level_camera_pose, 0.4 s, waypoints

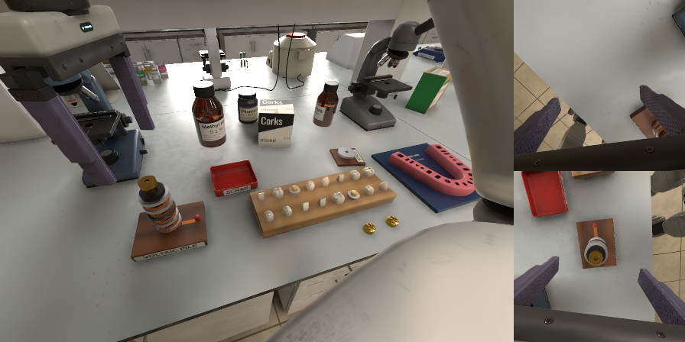R -203 183 255, 0 100 0, 0 0 -100, 128. L -449 222 150, 0 100 0, 27 0 96, 128. Base. Head -32 43. Camera 451, 0 68 73, 100 0 0
R449546314500600500500500400128 L388555287500600500527500596128 B500500500 E500500

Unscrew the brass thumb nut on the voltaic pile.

R447555314500600500488500401128
